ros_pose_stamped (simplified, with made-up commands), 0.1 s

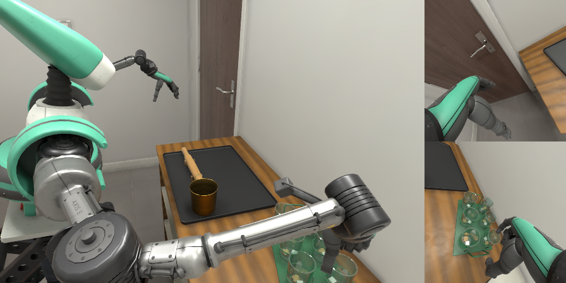R 494 -577 977, 0 -1 -100, 90 44 -1, 41, tips 15 9 117, 15 88 120, 7 43 74, -10 40 66, -21 40 59. L 504 416 1022, 0 0 -100, -100 -7 0, 96, tips 15 12 123, 21 -104 125, 4 -107 126, -13 -107 122, -28 -103 103. Base. Camera 117 -775 1387, 43 79 -44, 88 -47 2
right_pose: {position: {x: 0.4939, y: -0.5766, z: 0.9766}, orientation: {x: 0.529, y: 0.849, z: -0.006, w: 0.001}}
right_gripper: {position: 0.0414}
right_thumb: {thumb_x: 0.0145, thumb_y: 0.0092, thumb_z: 0.1174}
right_index: {index_x: 0.0146, index_y: 0.0878, index_z: 0.1202}
right_middle: {middle_x: 0.0066, middle_y: 0.0434, middle_z: 0.0737}
right_ring: {ring_x: -0.0101, ring_y: 0.0397, ring_z: 0.0658}
right_little: {little_x: -0.0215, little_y: 0.0401, little_z: 0.0586}
left_pose: {position: {x: 0.5039, y: 0.4160, z: 1.0223}, orientation: {x: 0.730, y: -0.683, z: 0.000, w: 0.002}}
left_gripper: {position: 0.0960}
left_thumb: {thumb_x: 0.0150, thumb_y: 0.0123, thumb_z: 0.1230}
left_index: {index_x: 0.0209, index_y: -0.1042, index_z: 0.1247}
left_middle: {middle_x: 0.0039, middle_y: -0.1066, middle_z: 0.1258}
left_ring: {ring_x: -0.0126, ring_y: -0.1071, ring_z: 0.1219}
left_little: {little_x: -0.0279, little_y: -0.1028, little_z: 0.1031}
base: {forward: 0.0000, left: 0.0000, turn_left: 0.000}

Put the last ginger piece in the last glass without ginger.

right_pose: {position: {x: 0.4509, y: -0.5685, z: 0.9953}, orientation: {x: 0.529, y: 0.849, z: -0.004, w: -0.003}}
right_gripper: {position: 0.0630}
right_thumb: {thumb_x: 0.0165, thumb_y: -0.0078, thumb_z: 0.1244}
right_index: {index_x: 0.0156, index_y: 0.1018, index_z: 0.1252}
right_middle: {middle_x: 0.0066, middle_y: 0.0440, middle_z: 0.0730}
right_ring: {ring_x: -0.0102, ring_y: 0.0400, ring_z: 0.0651}
right_little: {little_x: -0.0216, little_y: 0.0391, little_z: 0.0595}
left_pose: {position: {x: 0.5039, y: 0.4164, z: 1.0225}, orientation: {x: 0.730, y: -0.683, z: 0.000, w: 0.002}}
left_thumb: {thumb_x: 0.0151, thumb_y: 0.0118, thumb_z: 0.1233}
left_index: {index_x: 0.0209, index_y: -0.1060, index_z: 0.1245}
left_middle: {middle_x: 0.0039, middle_y: -0.1068, middle_z: 0.1258}
left_ring: {ring_x: -0.0125, ring_y: -0.1066, ring_z: 0.1218}
left_little: {little_x: -0.0282, little_y: -0.1048, little_z: 0.1025}
base: {forward: 0.0000, left: -0.0001, turn_left: 0.000}
